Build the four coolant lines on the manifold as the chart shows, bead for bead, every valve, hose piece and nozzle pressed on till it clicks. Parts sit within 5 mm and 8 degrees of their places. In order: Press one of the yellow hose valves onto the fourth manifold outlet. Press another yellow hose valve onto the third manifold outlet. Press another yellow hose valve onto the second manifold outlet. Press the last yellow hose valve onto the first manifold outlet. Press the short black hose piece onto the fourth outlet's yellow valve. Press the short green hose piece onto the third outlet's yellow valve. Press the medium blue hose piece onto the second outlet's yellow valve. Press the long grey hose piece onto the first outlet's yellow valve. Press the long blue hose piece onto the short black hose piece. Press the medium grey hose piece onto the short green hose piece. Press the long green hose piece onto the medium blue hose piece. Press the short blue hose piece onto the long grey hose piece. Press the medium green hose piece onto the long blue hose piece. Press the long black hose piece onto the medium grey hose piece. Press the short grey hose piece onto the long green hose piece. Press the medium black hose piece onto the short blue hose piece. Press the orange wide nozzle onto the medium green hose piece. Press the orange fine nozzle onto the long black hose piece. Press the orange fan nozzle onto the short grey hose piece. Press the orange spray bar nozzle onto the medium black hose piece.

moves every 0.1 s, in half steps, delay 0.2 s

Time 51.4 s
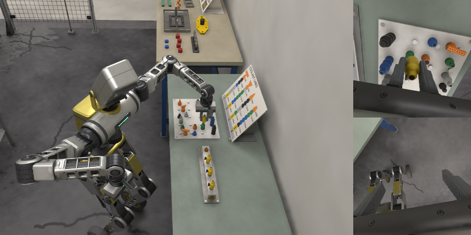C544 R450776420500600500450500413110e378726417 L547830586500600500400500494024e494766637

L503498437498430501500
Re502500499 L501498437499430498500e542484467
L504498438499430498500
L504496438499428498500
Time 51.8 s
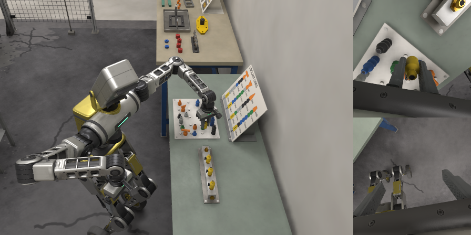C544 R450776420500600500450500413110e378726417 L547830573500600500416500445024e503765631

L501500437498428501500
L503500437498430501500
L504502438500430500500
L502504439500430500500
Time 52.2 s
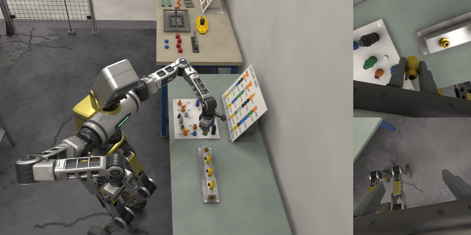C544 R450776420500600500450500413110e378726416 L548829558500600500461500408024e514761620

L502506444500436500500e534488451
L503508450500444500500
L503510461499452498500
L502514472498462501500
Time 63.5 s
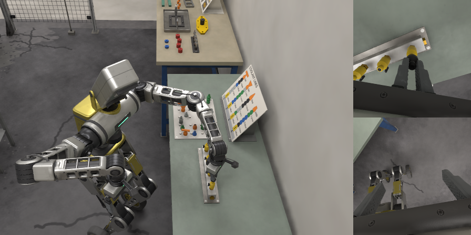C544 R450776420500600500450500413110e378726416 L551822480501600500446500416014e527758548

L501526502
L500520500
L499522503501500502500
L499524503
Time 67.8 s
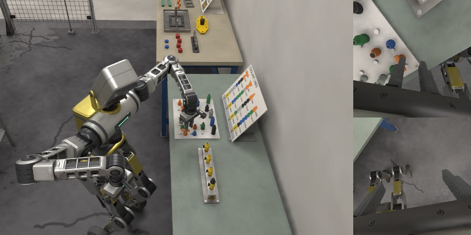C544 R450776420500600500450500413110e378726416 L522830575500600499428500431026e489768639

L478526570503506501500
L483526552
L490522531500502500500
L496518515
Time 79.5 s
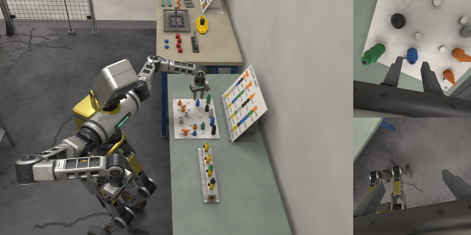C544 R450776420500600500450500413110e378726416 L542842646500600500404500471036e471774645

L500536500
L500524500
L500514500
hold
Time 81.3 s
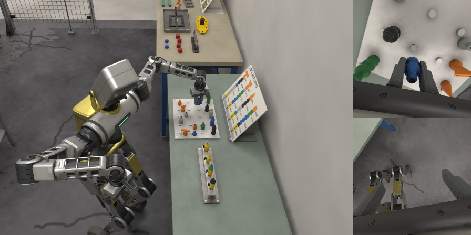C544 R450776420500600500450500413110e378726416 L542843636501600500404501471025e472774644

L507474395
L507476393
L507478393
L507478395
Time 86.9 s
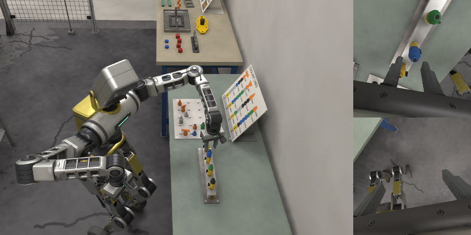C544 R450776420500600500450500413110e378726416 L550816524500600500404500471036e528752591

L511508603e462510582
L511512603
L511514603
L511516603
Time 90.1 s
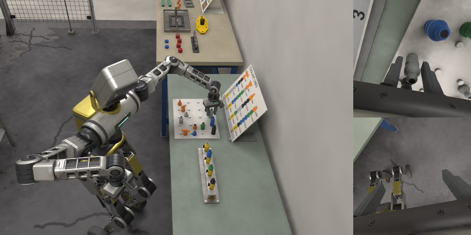C544 R450776420500600500450500413110e378726416 L561848619500600500404500471036e496767635

hold
hold
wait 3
L500486500
L500470500
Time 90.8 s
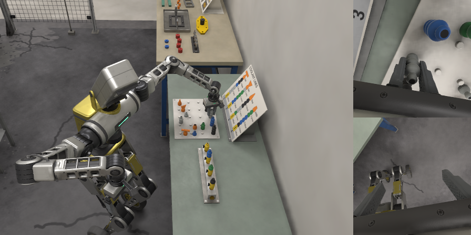C544 R450776420500600500450500413110e378726416 L561848619500600500404500471024e496767635

L498444496
L498422487
L495414467
L491420444
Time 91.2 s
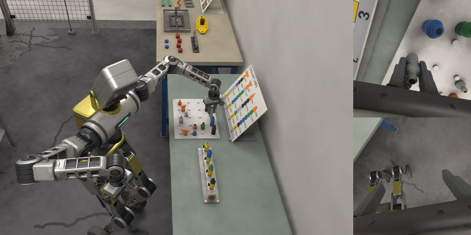C544 R450776420500600500450500413110e378726416 L561842618500600500404500471024e494767636

L488438424
L487454411
L485470403
L485480399
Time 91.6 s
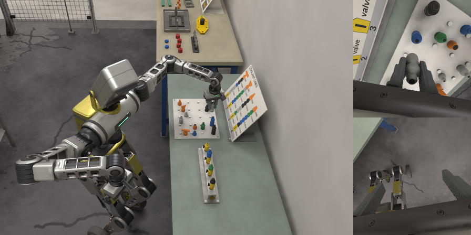C544 R450776420500600500450500413110e378726416 L559824605501600500404501471024e495766636

L484486397
L484488397
Re500500500 L484488397e547480464
L483488395
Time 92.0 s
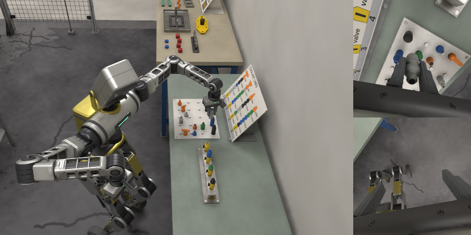C544 R450776420500600500450500413110e378726416 L555820583500600500404500471024e503764630

L484488397
L483494399
L487496407
L487500417
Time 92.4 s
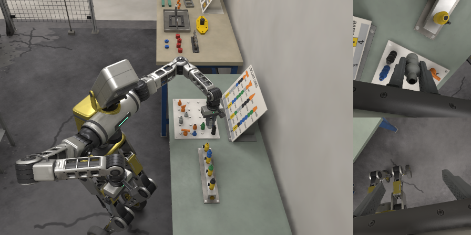C544 R450776420500600500450500413110e378726416 L552818564500600500404500471024e511760623

L488506433
L491510449
L496512469
L499512485
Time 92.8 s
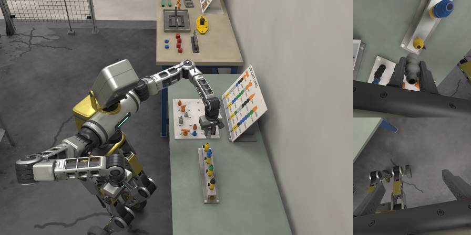C544 R450776420500600500450500413110e378726416 L549818546500600500404500471024e520758611

L500508496e501494497
hold
L500500500
hold
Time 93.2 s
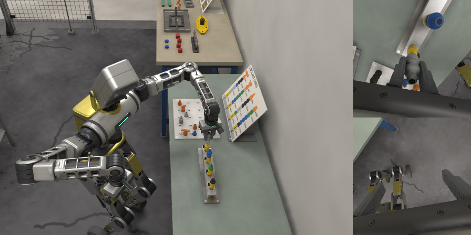C544 R450776420500600500450500413110e378726416 L548820541500600500404500471024e522757608

L501502502
L501512502
L500522500
L500524500
L498522501
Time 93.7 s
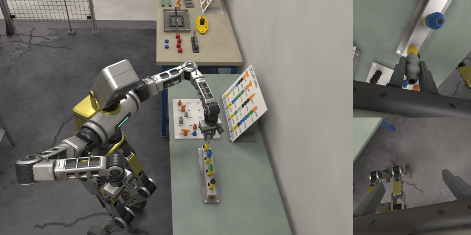C544 R450776420500600500450500413110e378726416 L548822542500600500404500471024e522758608

L499520503
L499520503501500502500
L498526505
L498530505
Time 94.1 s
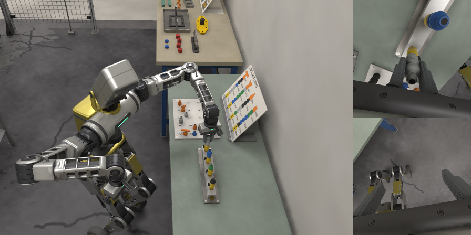C544 R450776420500600500450500413110e378726416 L548825541500600500404500471024e522759608

hold
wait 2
L500516504
L501504502500500500500
L500498500
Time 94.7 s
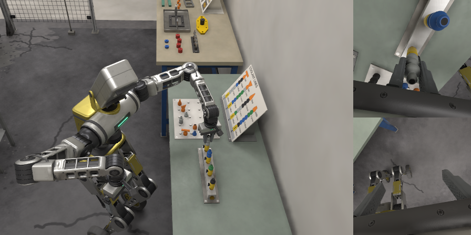C544 R450776420500600500450500413110e378726416 L548825541500600500404500471024e522759608

L500496500
hold
hold
L500498500500500500512
hold
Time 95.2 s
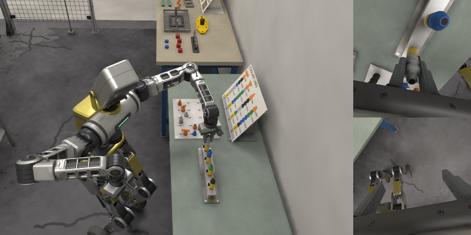C544 R450776420500600500450500413110e378726417 L548825541500600500404500471024e522759608

L500500500
hold
hold
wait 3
L500486500
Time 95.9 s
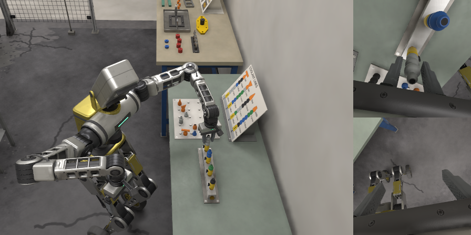C544 R450776420500600500450500413110e378726417 L548825541500600500404500471036e522759608

L500470500
L500446500
L500432504
L504442518
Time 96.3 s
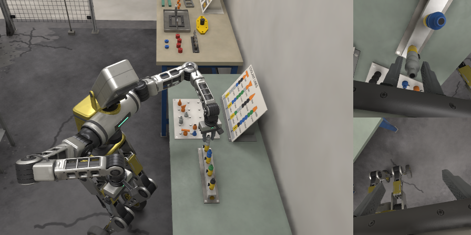C544 R450776420500600500450500413110e378726416 L548819541500600500404500471036e522757608

L509462538
L516488566
L519508586
L520524599
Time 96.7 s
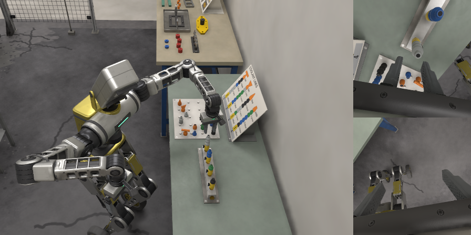C544 R450776420500600500450500413110e378726416 L550810549500600500404500471036e518757614

L521532601
L520536599
L521536596
L522540598502500499500
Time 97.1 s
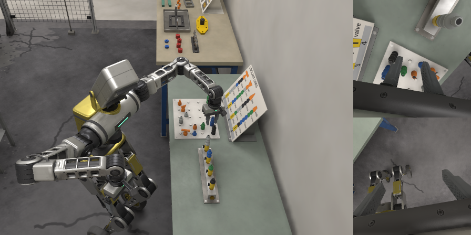C544 R450776420500600500450500413110e378726416 L554815568500600499404500471036e511761623

L521540596
L518540589
L516540576
L512538558
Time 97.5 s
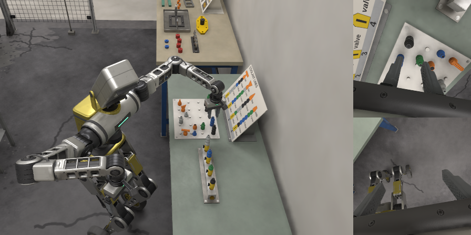C544 R450776420500600500450500413110e378726416 L560824591500600500404500471036e501765632

L507532543
L506524526
L503518512
L501510502
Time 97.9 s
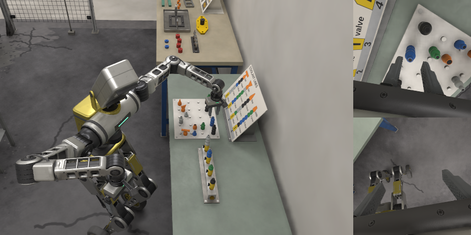C544 R450776420500600500450500413110e378726416 L562831601500600500404500471036e499766634

hold
L500500500
hold
L500502500
L500516500
L500532500
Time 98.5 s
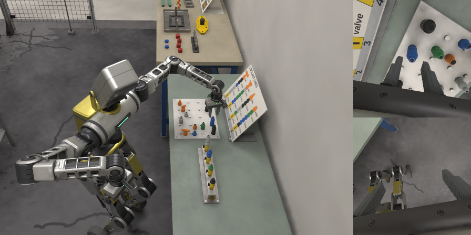C544 R450776420500600500450500413110e378726416 L562833601500600500404500471036e499766634

L500548500
L502554499
L500548500
L500538500
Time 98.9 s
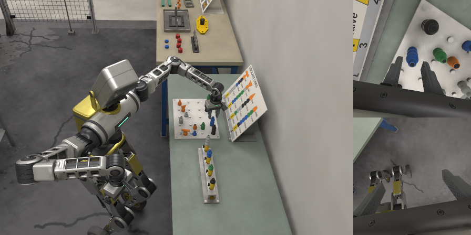C544 R450776420500600500450500413110e378726416 L562841601500600500404500471036e500766632

L499524498
L499514498
L500508500
hold
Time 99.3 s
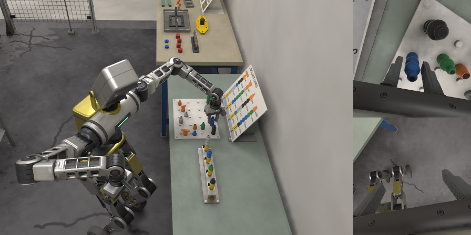C544 R450776420500600500450500413110e378726416 L562848601500600500404500471036e502767631

hold
L500498500500500500464
hold
hold
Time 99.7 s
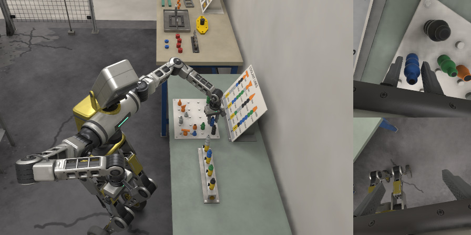C544 R450776420500600500450500413110e378726416 L562849601500600500404500471036e502767631

hold
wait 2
L500486500
L500468500
L499440498
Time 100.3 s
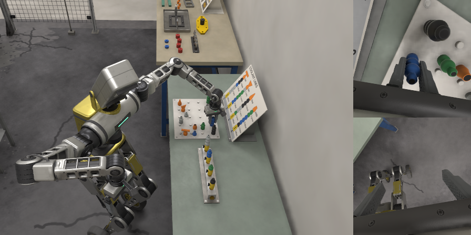C544 R450776420500600500450500413110e378726416 L562848601500600500404500471024e502767632

L500416496
L498402487500502500500
L498398477
L497402461
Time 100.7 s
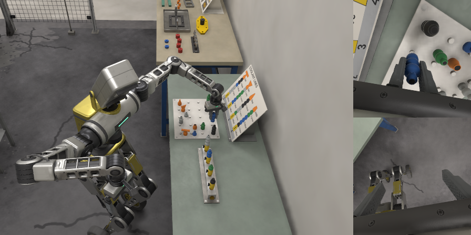C544 R450776420500600500450500413110e378726416 L562836601501600500404501471024e499766633

L496410444
L495426425501502502500
L494442412
L493462401500502500500
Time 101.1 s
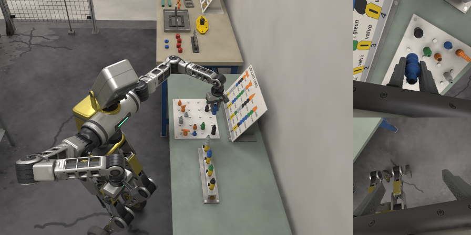C544 R450776420500600500450500413110e378726417 L561813591501600500404501472024e503764631

L492478395e546482456
L490486392e547478451
L492488391498502501500
L490490392
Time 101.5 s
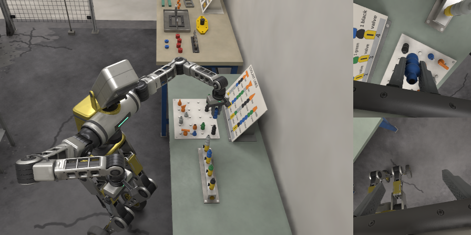C544 R450776420500600500450500413110e378726417 L559806569501600500404501473024e513760621

L491492393500502500500
L491490393
L491490393
L491490393e534480417
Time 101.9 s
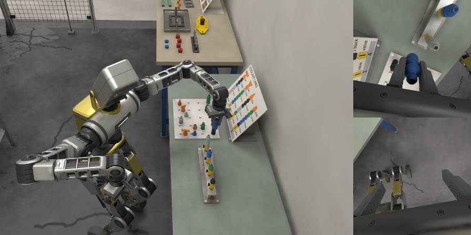C544 R450776420500600500450500413110e378726416 L557803546500600501403500474024e523757606

L492490391497502499500
L492488391
L491490393500502500500
L491492393500502500500
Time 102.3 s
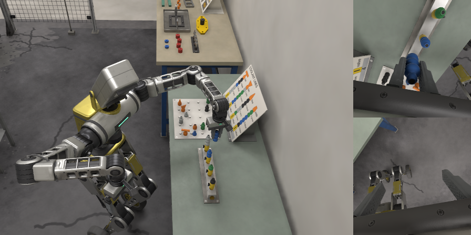C544 R450776420500600500450500413110e378726416 L555801526500600500403500475024e528754592

L490494392
L491502393499502498500
L491514398
L493534410
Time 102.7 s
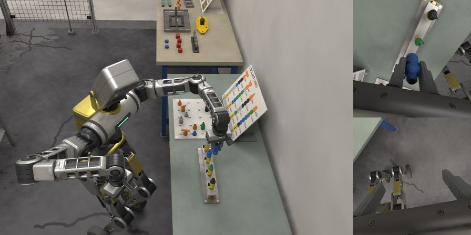C544 R450776420500600500450500413110e378726417 L552800499500600500403500476024e530752565

L495548429
L497554457498502501500
L500550478
L501538493
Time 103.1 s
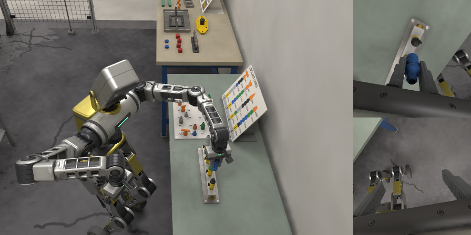C544 R450776420500600500450500413110e378726417 L551806483500600501403500477024e528755551

L501524497499500498500
L500510500
hold
hold
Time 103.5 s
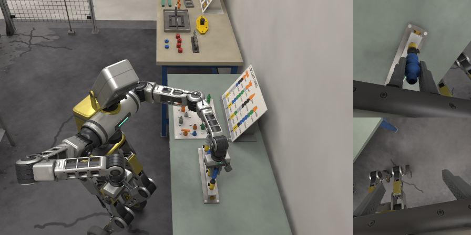C544 R450776420500600500450500413110e378726416 L551814480500600500403500477024e528759548

L500512500
L500522500
L500526500
L500522500
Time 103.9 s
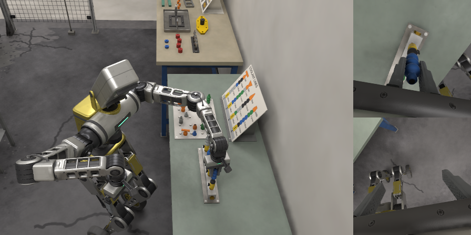C544 R450776420500600500450500413110e378726416 L551816480500600500403500477024e528760549

L500522500
L501522502503500501500
L499528503
L499534503
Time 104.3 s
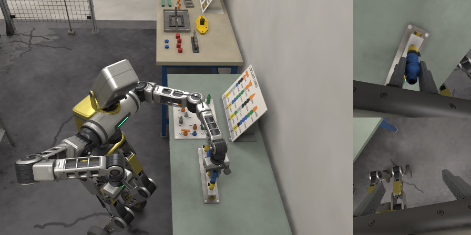C544 R450776420500600500450500413110e378726416 L551819480501600500403501477024e528762548

L500534504502500504500
hold
hold
L501518502500500500500
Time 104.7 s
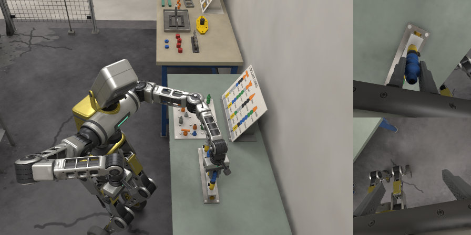C544 R450776420500600500450500413110e378726416 L551820480500600500403500477024e528762548

L500504500
L502498499500500500500
L502496499
hold
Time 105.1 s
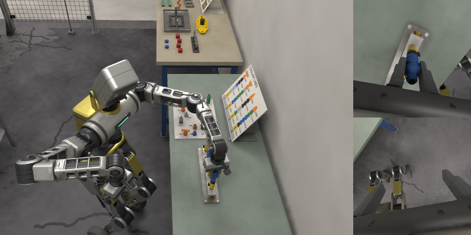C544 R450776420500600500450500413110e378726416 L551820480500600500403500477024e528762548

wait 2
L500498500499500498512
hold
L500500500
hold
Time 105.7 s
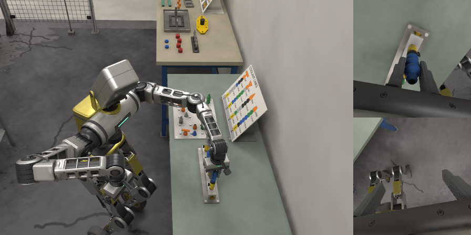C544 R450776420500600500450500413110e378726417 L551819480501600500403500477036e528762549

L500502500
hold
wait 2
L500486500
L500466500
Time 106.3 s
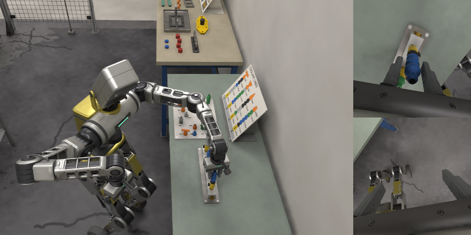C544 R450776420500600500450500413110e378726416 L551819480501600500403501477036e528762549

L500444500
L496432506
L490446531
L484472559e513474565
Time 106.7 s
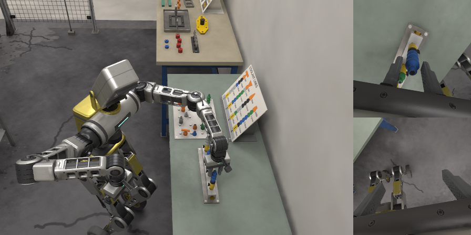C544 R450776420500600500450500413110e378726416 L551811480501600499403501478036e528757549

L476494585501502502500e515488592
L470508601
L467518609
L467522609
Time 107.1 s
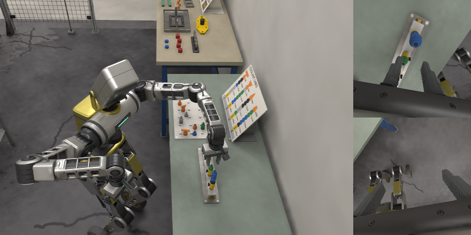C544 R450776420500600500450500413110e378726416 L547806494501600500402501479036e531754568

L467526607501502502500
L467526607
L467526609501502502500
L467526609
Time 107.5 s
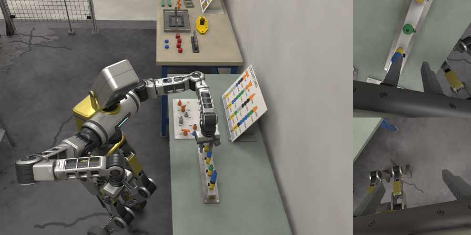C544 R450776420500600500450500413110e378726416 L541809514501600499402500479036e530756586

L468526606502502499500
L468526606502502499500
L467526609501502502500
L467526609
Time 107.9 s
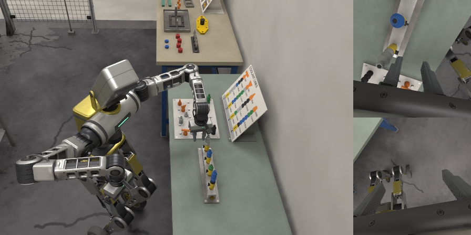C544 R450776420500600500450500413110e378726416 L534815537501600499402501480036e522760609

L468524606501502502500
L468524606
L468524606
L468524606502502499500e383516556
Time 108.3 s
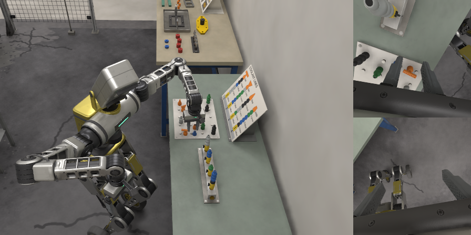C544 R450776420500600500450500413110e378726416 L527820561500600499402500482036e505764629

L467526607e377516548
L468528604e379512533
L471532598501502502500e392504520
L475536587e408502511
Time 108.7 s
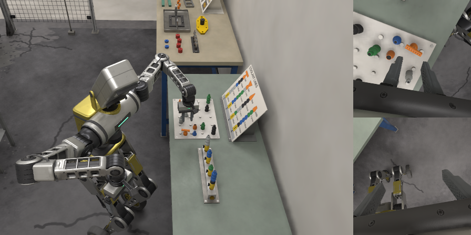C544 R450776420500600500450500413110e378726416 L521826584501600499401501483036e479768643

L479538568
L485536547
L492530526
L497522512
